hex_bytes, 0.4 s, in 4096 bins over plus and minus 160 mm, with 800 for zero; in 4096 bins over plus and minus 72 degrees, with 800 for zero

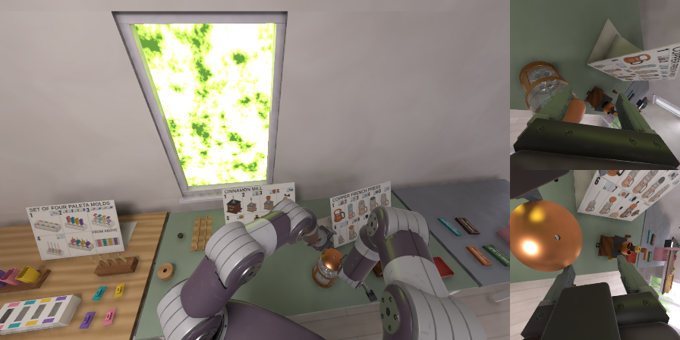R 411 788 324, 50 75 43, 66 -65 38, 80. L 332 790 433, 57 75 33, 57 -65 50, 80. Base. Camera 1871, 0 65 76, 100 0 0

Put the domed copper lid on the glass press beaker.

82980B80C80080080024F82681180180080080024E800800800
